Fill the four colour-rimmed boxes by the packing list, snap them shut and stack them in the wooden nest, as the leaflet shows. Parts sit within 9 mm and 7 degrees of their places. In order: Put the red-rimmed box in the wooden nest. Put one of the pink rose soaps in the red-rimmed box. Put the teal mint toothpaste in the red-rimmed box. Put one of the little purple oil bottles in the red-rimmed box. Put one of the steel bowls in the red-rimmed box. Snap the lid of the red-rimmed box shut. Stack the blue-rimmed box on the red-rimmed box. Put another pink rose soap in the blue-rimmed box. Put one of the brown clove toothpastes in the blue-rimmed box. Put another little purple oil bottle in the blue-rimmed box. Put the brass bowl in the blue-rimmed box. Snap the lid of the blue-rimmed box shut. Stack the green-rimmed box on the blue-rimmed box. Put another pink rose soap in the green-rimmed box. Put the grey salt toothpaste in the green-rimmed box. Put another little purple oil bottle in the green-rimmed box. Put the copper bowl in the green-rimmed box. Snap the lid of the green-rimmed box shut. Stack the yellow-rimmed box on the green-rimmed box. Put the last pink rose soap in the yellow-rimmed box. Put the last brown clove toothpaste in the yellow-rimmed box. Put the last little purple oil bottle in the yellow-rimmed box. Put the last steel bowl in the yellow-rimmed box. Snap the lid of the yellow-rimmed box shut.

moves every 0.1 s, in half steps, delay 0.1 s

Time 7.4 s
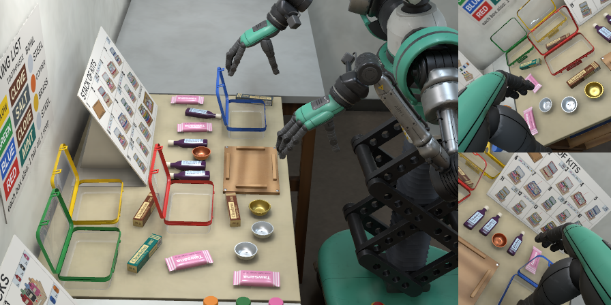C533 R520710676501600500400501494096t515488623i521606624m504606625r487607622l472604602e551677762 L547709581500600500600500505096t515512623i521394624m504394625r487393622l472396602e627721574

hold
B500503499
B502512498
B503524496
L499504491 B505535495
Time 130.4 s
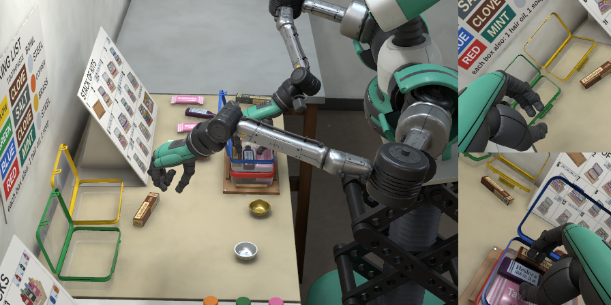C533 R518746638486598487401486501036t515521624i524573625m507572625r490541565l478540558e543678727 L474717560492600503593508465015t515468624i523438625m506438625r490460566l479461560e579685521

R500472500r500500501l501500501
R500480500
Rl500499501
hold
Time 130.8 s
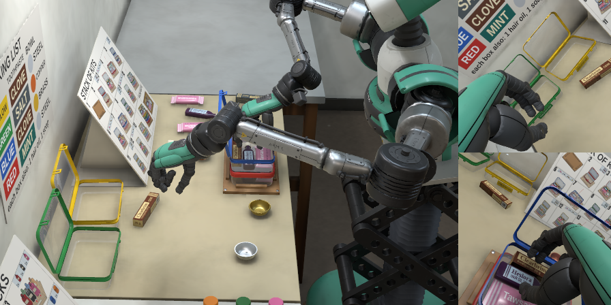C533 R518742638486598487401486501036t515521624i524573625m507572625r490541566l479539559e544677728 L474717561492600503593509465015t515468624i523438625m506438625r490460566l479461560e579685521

hold
R508474500500498500500 L516510516500504500500m500499500
R516448500500496498500 L532522536500512500500
R522422504502494498500e518456514 L546532552498518498500
R522408508502494498500e526450518 L556538562498522496500
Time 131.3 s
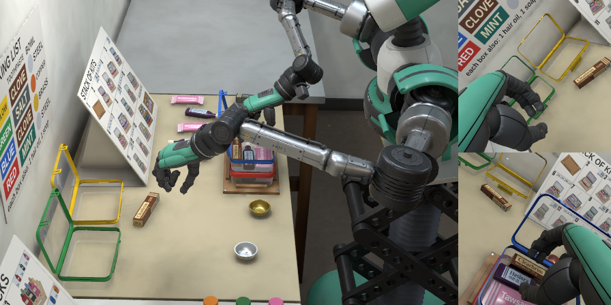C533 R520737638486598487401486499036t515521624i524573625m507572625r490540566l479539559e545675729 L477720564492600504592508461015t515468624i523438625m506438625r490460566l479461560e581686520

R516406522504492498500 L560542566498524496500
R502412542504492498500 L560540568500524498500
R484432564502492498500i500499500 L560546568500524496500
R471450578502492498500 L558544568498524496500
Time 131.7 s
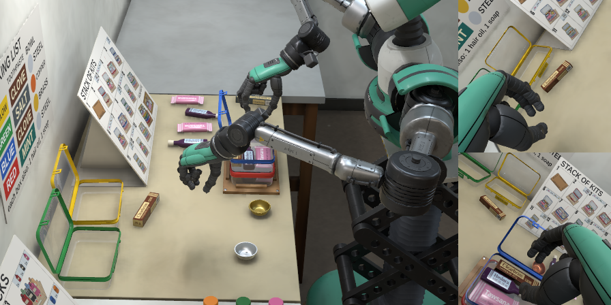C533 R523718643488599489401487494036t515521624i524573625m507572625r490540566l479539559e552666737 L490729577495600503584506446016t515468624i523438625m506437625r490460566l479461560e585688518

R461468588504492498500 L558542570498524496500
R455478590504494500500e564522570 L560542568498524498500
R453486590502494500500 L560542566500524498500
R453490588502492498500 L560542566500524496500
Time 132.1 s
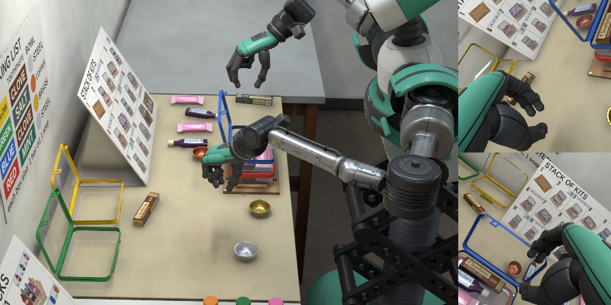C533 R514710661489599490401488488036t515521624i524572625m507572625r490540566l479539559e565670753 L503739592497600502573503432016t515468624i523438625m506437625r490460566l479461560e586690518

R453494588504492498500 L556540566498524496500
R451496590504494500500 L552538560498522498500
R449498590504494500500 L544532550498518498500e482502506
R449500588504492500500 L534524538500514498500e484500506
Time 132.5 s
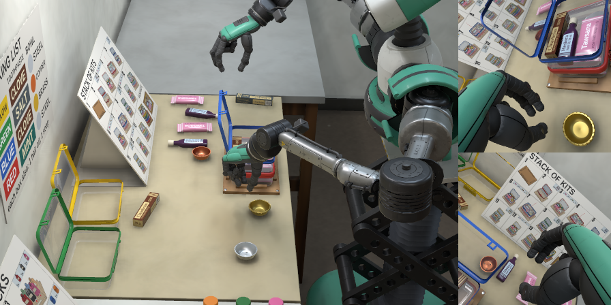C533 R504708680490599491402489482036t515521624i524572625m507572625r490540566l479539559e576677762 L515747605499600500560501420016t515468624i523438625m506437625r490460566l479461560e583692519

R451502588504492500500 L518512518500508500500e492500504
R451502588504492500500 Le498500502
R451502588504492500500 L500498500
R451504588502494500500i500501500
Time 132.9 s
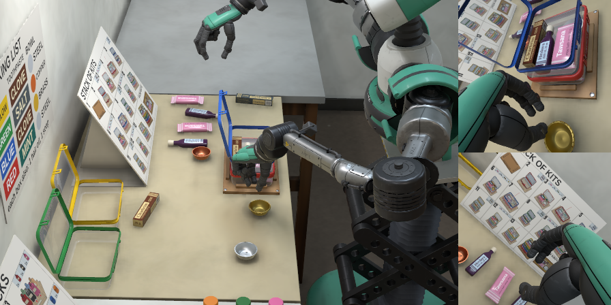C533 R493708700491599494403490476036t515521624i524572625m507572625r490540566l479539559e582681766 L520751610500600500555500416016t515468624i523438625m506437625r490460566l479461560e581692520

R451508588502494500500t500504500i500498500m500498500r500500499
R451510586504492500500t500501500i500499500m500499500r500499500 L500500500
R455522580504492500500t500503500i500498500m500498500r500500499
R462532568504494502500t500499500i500501500m500501500r500500501
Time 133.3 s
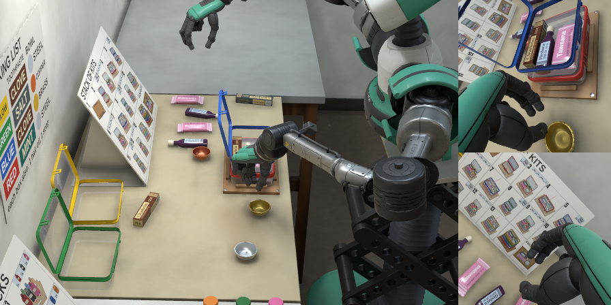C533 R482710719492600495405491471033t515523624i524571625m507571625r490540566l479539559e582683766 L520751610499600500555500416016t515468624i523438625m506437625r490460566l479461560e581692520

R476542542504496502500i500501500m500501500
R490542518502496502500
R498528504502498500500e502500502
hold
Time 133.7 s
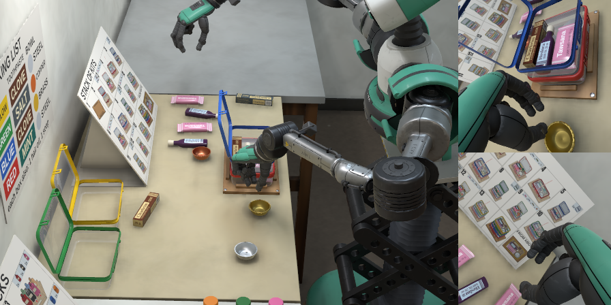C533 R476718728492600496406491467034t515523624i524572625m507572625r490540566l479539559e581685766 L520751610500600500555500416016t515468624i523438625m506437625r490460566l479461560e581692520

hold
hold
L502520498
L502540496500500498500
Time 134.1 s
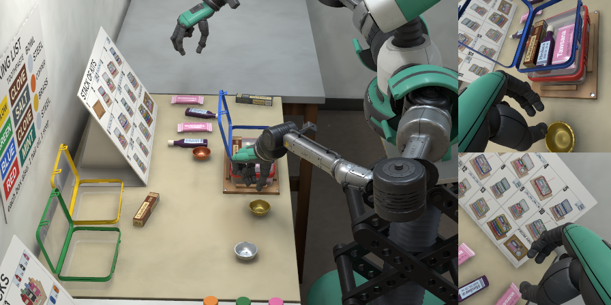C533 R476719729492600497406492467034t515523624i524572625m507572625r490540566l479539559e581684766 L520751610499600500555500416016t515468624i523438625m506437625r490460566l479461560e581692520

L502544496
L502540498
L502532500
L502524500t500498500i500501500m500503500
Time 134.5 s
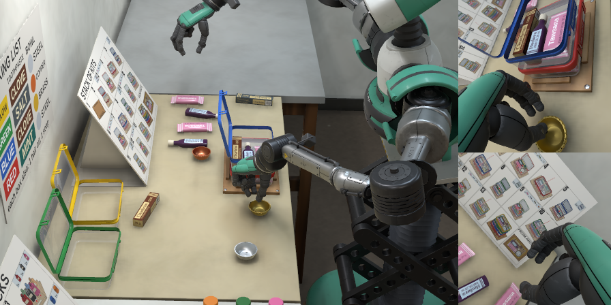C533 R476719728492600497406492467034t515523624i524572625m507572625r490540566l479539559e581684766 L520759609501600500555500416016t515468624i523438625m506437625r490460566l479461560e580695520

L500514500t500496500i500504500m500505500
L500508500t500496500m500505500
Lt500496500i500504500m500505500
Lt500496500i500504500m500505500
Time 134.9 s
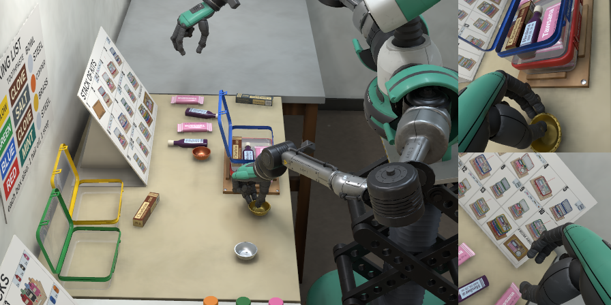C533 R476719729492600497406492467034t515523624i524572625m507572625r490540566l479539559e581684766 L520763609500600500555500416009t515465624i523441625m506442625r490460566l479461560e580696520

Lt500496500i500504500m500505500
Lt500496500i500504500m500505500
L500496500t499501500i500505500m500500499
L500484500t500498499i500501500m500502499
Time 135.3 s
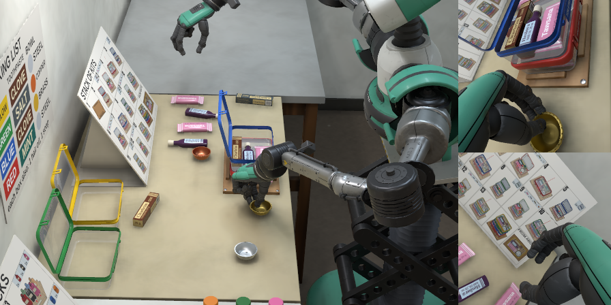C533 R476719729492600497406492467034t515523624i524572625m507572625r490540566l479539559e581684766 L520763609500600500555500416001t516462625i524445625m506446626r490460566l479461560e580696520

L500468500t500491497i499502499m500505498r500500498l500500499
L500448500500494500500t501486495i499503498m499507497r500500497l500500497e508480496
L500430500500486500500t501486495i499505498m499507497r500500497l501500497
L500412504502476500500i499506497r500500497
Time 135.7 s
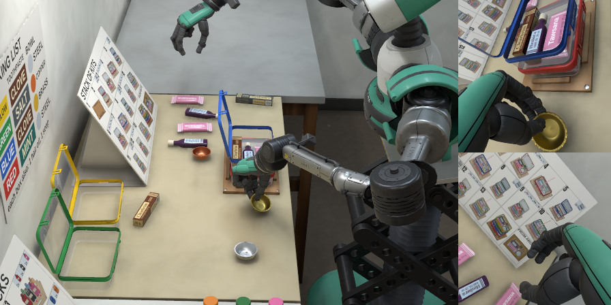C533 R476719728492600497406492467034t515523624i524572625m507572625r490540566l479539559e581684766 L520757609500600500556500417000t515460624i523446625m506448625r490460564l479461558e581694520

L500404512502468496500r500500497l501499498
L500408532502464494500r500500497l500500498
L500424556502464494500r500500497l500500498
L501448578500464496500i498506498r500500497l500500498e418464545
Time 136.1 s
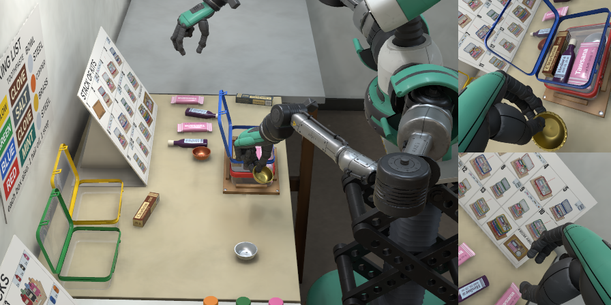C533 R476719728492600497406492467034t515523624i524572625m507572625r490540566l479539559e581684766 L520737612501600502573500432000t516459624i524447625m506449625r491460561l479460555e580689520

L501468594500464498500e400462567
L503484602498464504500r500499498l500499498e395466583
L505494604498464510500e397470601
L505498604500462510500e405472617
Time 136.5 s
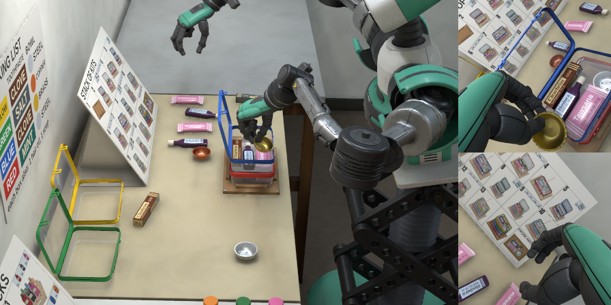C533 R476719729492600497406492467034t515523624i524572625m507572625r490540566l479539559e581684766 L521730631501600502589500454000t515459624i523447625m506449625r491460558l479460553e560682533

L503502602500462510500r499499499l500499499e415480631
L503504600500464508500e431486634
L503510592500468504500e451490630
L502520566500474502500r500498499
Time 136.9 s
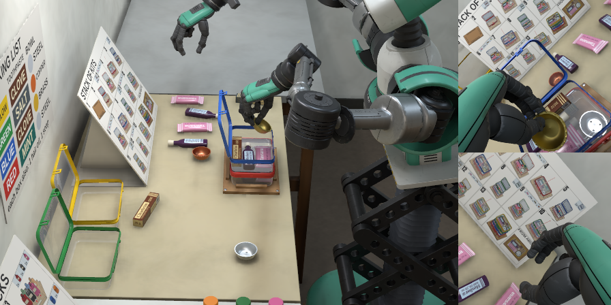C533 R476719729492600497406492467034t515523624i524572625m507572625r490540566l479539559e581685766 L521730652493600501598507480000t515459624i523447625m506449625r490459557l478459552e542677560

L504528538500480502500
L502520514500488502500
hold
L500500500
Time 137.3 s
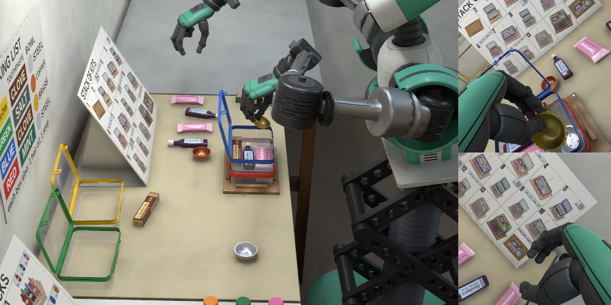C533 R476719729492600497406492467034t515523624i524572625m507572625r490540566l479539559e581684766 L521734662491600499599509495000t515459624i523447625m506449625r490457556l478459551e537678576

hold
L502502500
L500514500502502500500
L500530500502504500500
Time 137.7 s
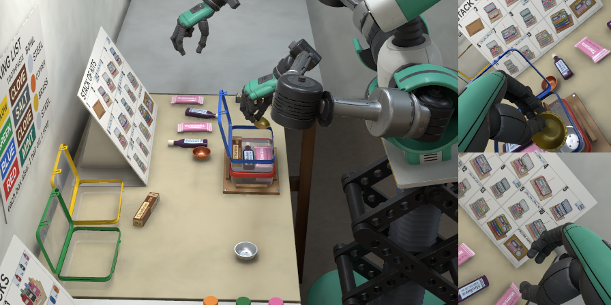C533 R476719729492600497406492467034t515523624i524572625m507572625r490540566l479539559e581684766 L521735662491600500599509495000t515459624i523447625m506449625r490457556l478459551e537678576

L500538500
L500540500
L500538500
L502536498e498512504
